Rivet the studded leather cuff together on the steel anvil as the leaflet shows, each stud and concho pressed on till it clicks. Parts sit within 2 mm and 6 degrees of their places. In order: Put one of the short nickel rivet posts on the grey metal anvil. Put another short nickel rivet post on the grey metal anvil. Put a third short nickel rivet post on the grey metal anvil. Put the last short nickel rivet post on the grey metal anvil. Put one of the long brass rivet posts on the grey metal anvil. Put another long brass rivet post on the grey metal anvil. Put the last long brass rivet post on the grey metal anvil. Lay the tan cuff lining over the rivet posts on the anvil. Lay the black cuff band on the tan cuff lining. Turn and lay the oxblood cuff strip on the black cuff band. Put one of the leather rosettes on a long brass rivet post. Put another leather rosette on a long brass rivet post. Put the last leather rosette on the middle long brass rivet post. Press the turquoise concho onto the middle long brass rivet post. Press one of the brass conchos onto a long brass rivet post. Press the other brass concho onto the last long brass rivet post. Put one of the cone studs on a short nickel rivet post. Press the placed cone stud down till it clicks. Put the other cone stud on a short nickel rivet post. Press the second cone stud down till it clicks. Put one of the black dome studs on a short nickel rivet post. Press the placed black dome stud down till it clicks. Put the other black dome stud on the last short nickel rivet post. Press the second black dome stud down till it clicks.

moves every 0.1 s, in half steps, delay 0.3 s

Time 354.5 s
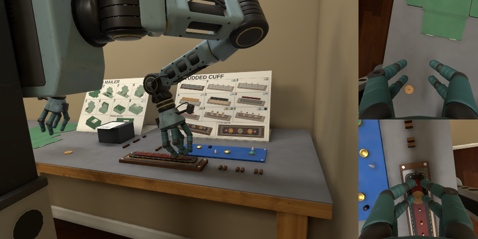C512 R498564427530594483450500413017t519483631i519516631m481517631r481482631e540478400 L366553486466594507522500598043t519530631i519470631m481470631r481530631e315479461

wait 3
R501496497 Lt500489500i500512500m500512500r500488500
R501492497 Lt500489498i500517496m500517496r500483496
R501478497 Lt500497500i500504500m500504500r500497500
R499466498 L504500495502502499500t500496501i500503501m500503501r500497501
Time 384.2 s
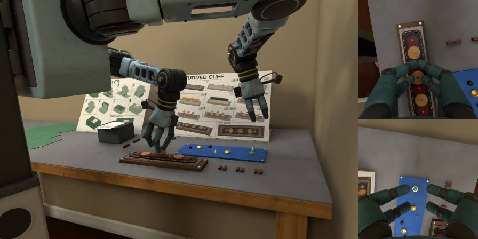C512 R560546434524597494476500403026t519479609i519521609m481521609r481479609e544469364 L477562437471594518552500585000t519506631i519493630m481485631r481514631e440494480

L497508499
L497506499
hold
hold
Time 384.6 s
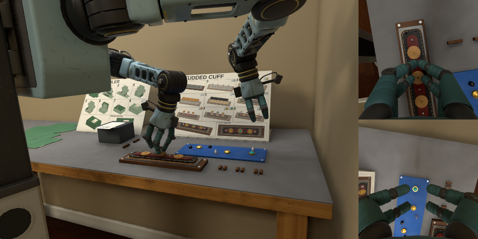C512 R560546434524597494477500403026t519479609i519521609m481521609r481479609e544469364 L477563437470594518552500585000t519506631i519493630m481485631r481514631e440495479

hold
Lr500495498
Lt500502500i500499500m500503499r500498499
Lt500510501i500491501m500498500r500503500
Lt500515501i500486501m500494500r500507500
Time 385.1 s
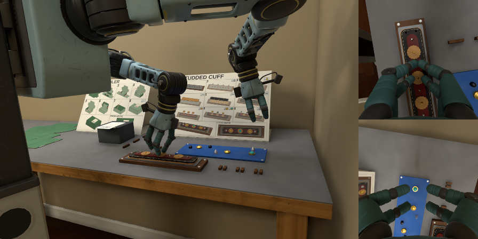C512 R560546434524597494477500403026t519479609i519521609m481521609r481479609e544469364 L477564437471594518552500585000t519506631i519493630m481485631r481514631e440495479

Lt500512500i500487501r500507500
Li500492500
Li500497500
hold
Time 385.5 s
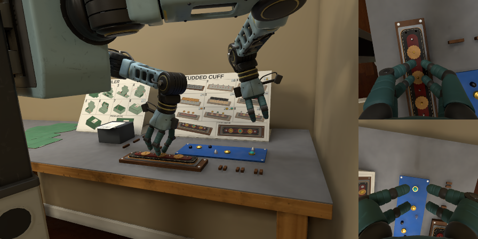C512 R560546434524597494477500403026t519479609i519521609m481521609r481479609e544469364 L477564437471594518552500585021t519519631i519482631m481481631r481519631e440495479

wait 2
L498496501t500507500i500493500m500493500r500507500
L498492501
L497478499t500505500m500494500
L495468503
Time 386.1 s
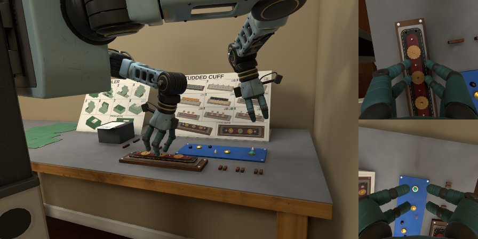C512 R560546434524597494477500403026t519479609i519521609m481521609r481479609e544469364 L477564437471594518552500585029t519523631i519478631m481478631r481522631e440495479

L488468515499502498500
L476474534497502495500
L459476563493504493500
R497502502500498500500 L442474590492506491500
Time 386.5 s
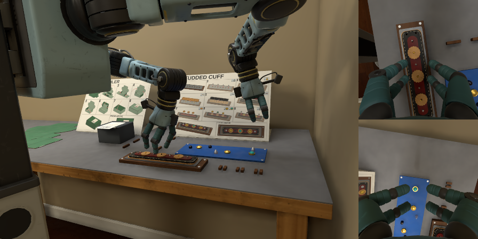C512 R560546434524597494477500403026t519479609i519521609m481521609r481479609e544469364 L477560438471594518552500585039t519528631i519472631m481472631r481528631e440493481

R497522507500488496500 L432472607491508489500
R496548512499474491500 L428470612490510487500
R497580518499458487500 L428468615490510487500
R496600524501448486500 L428468615491508489500
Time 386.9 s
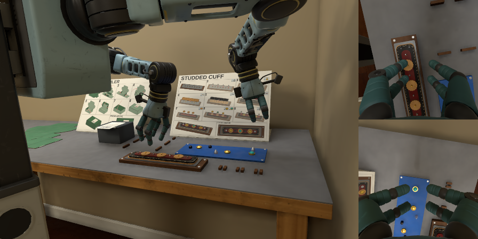C512 R560547435524597495478500402026t519479609i519521609m481521609r481479609e544470365 L470556451477596515555500583039t519528631i519472631m481472631r481528631e427489493

R496594521501452486500 L427468613491508489500
R496572517501462490500 L427470613491508489500
R496546509500478493500 L427470613493508488500
R498528504 L427470613492508486500
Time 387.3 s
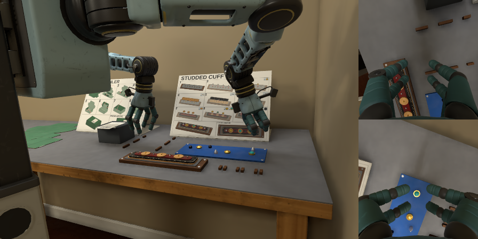C512 R560561438531595501503500400026t519479609i519521609m481521609r481479609e543476369 L458551470485598510559501580039t519528631i519472631m481472631r481528631e403483504

R498516501 L429468614493510488500
R499508498 L431470613491510489500
L436472603491508489500
L444476588494506490500
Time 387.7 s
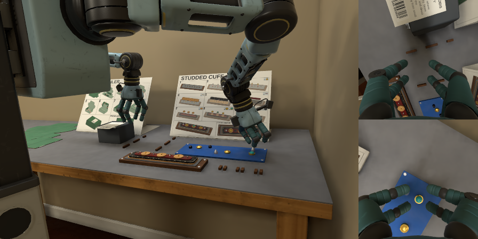C512 R560568440534594504513499401026t519479609i519521609m481521609r481479609e542479371 L445545491494600504564501577039t519528631i519472631m481472631r481528631e377479505

L458480566496504493500
L470486547498504497500
L484492524499502498500
hold
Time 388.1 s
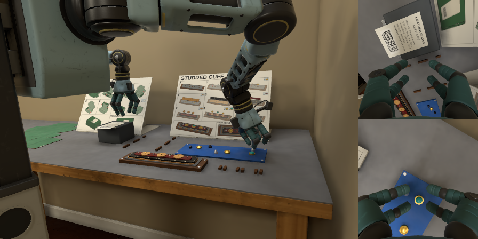C512 R560568440534594504513500401026t519479609i519521609m481521609r481479609e542479371 L436541505499600500567500574039t519528631i519472631m481472631r481528631e361477500

hold
hold
hold
R499500498
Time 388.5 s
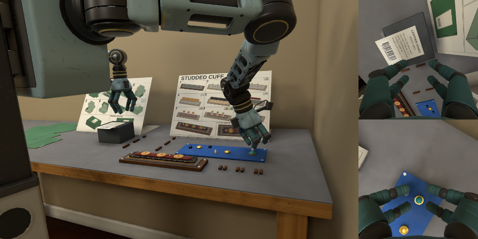C512 R560568440534594504513500401026t519479609i519521609m481521609r481479609e542479371 L435541507500600500567500574039t519528631i519472631m481472631r481528631e359476499

hold
L501500497
hold
hold
L501498497
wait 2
R501510497
R501520494
R501524494501498502500
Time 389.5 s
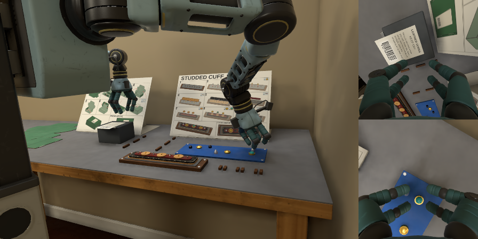C512 R560568440534594504513500401026t519479609i519521609m481521609r481479609e542479371 L435541507500600500567500574039t519528631i519472631m481472631r481528631e360476500

R501522494
R499516498
R499512498502500499500
hold
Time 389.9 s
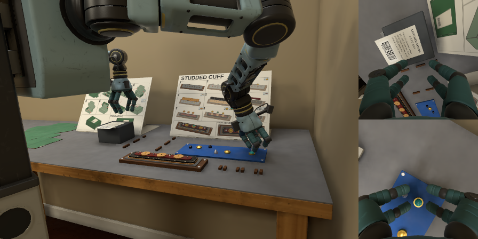C512 R560572439533594504513500401026t519479609i519521609m481521609r481479609e542481371 L435541507500600500567500574039t519528631i519472631m481472631r481528631e360476500

hold
hold
hold
hold
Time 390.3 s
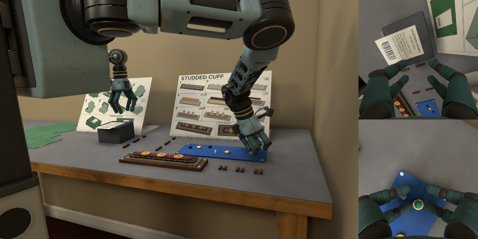C512 R560573440534594505513500401026t519479609i519521609m481521609r481479609e542482371 L435541507500600500567500574039t519528631i519472631m481472631r481528631e360476500

Rt500505500i500495500m500495500r500505500
hold
R502498499t500505500i500495500m500495500r500505500
Rt500505500i500495500m500495500r500505500
Rt500505500i500495500m500495500r500505500
Rt500505500i500495500m500495500r500505500
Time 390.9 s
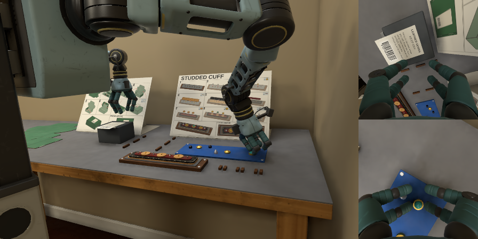C512 R560573440534594505513500401017t519484609i519517609m481517609r481483609e542482371 L435541507500600500567500574039t519528631i519472631m481472631r481528631e360476500

Rt500505500i500495500m500495500r500505500
Rt500505500i500495500m500500499r500500499
Rt500505500i500495500m500500499r500500499
Rt500504500i500495500
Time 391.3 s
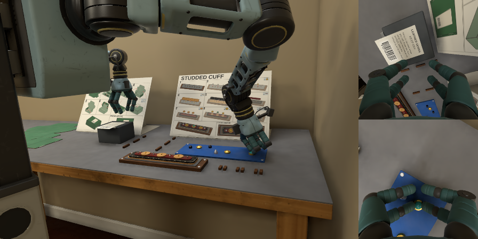C512 R561573440534594505513500401003t519491609i519510609m481513610r481487610e542481371 L435541507500600500567500574039t519528631i519472631m481472631r481528631e360476500

R499500498t500500499i500499499m500498499r500503499
Rt500500498i500499498m500496498r500504498
hold
Rt500502499i500498498m500495498r500505497
Rt500501500i500499499m500496498r500504498
